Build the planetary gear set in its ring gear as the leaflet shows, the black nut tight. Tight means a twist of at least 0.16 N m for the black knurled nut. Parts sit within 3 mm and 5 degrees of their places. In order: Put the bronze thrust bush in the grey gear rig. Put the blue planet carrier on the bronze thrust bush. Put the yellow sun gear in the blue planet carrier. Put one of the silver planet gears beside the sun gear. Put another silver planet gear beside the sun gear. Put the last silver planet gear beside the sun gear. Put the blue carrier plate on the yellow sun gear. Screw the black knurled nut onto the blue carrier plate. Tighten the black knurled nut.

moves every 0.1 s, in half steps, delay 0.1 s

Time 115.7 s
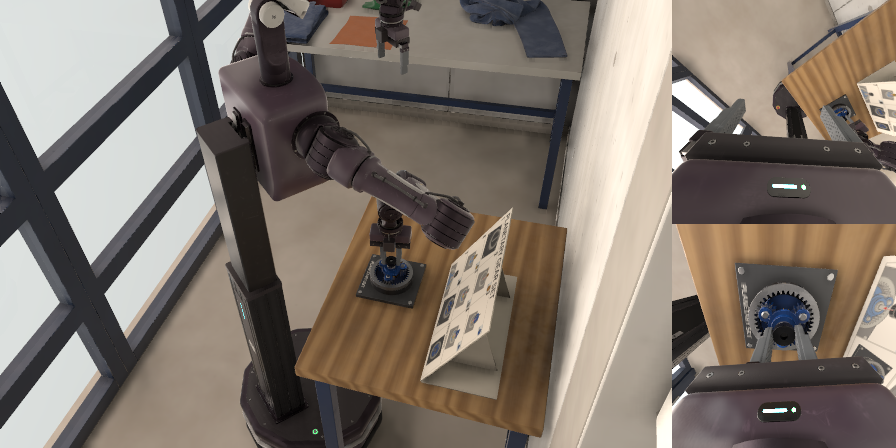C543 R514839566500600501596500472030e540742501 L524742674500600500549500413110e448664684

R500500500499604502500
R498502499500598500511
R498502499500560500500
R498502499500522500500
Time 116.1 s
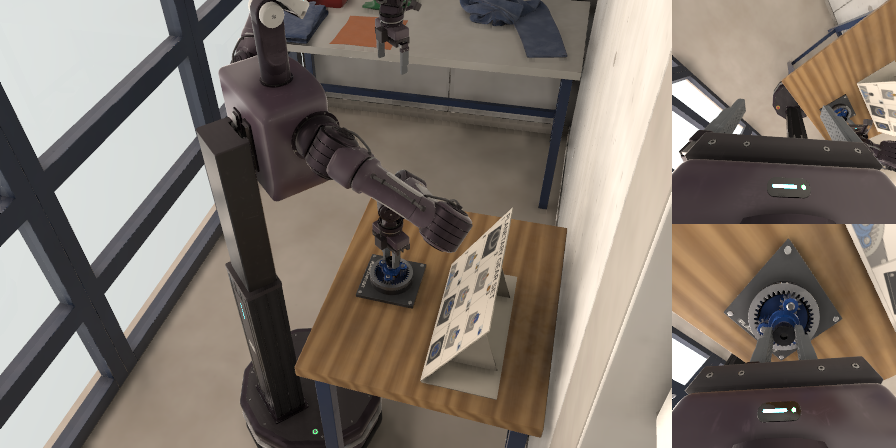C543 R514839566500600500549500413030e539744500 L524742674500600500549500413110e448664684

hold
R497498501500492500500
R497498501500456500500e509490505
R496498500500418500500
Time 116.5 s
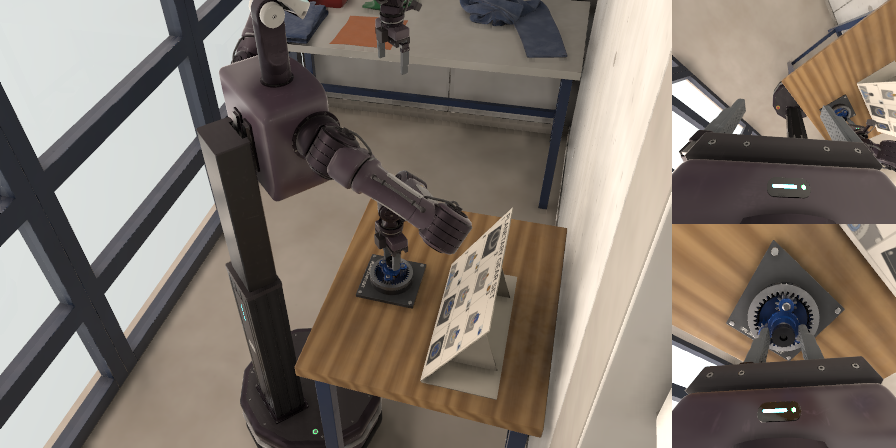C543 R514839566500600500542500409041e539745500 L524742674500600500549500413110e448664684

R497498501500402500500
R497498501500398500500
R498498499500398500500
R498500499500398500500e509490508
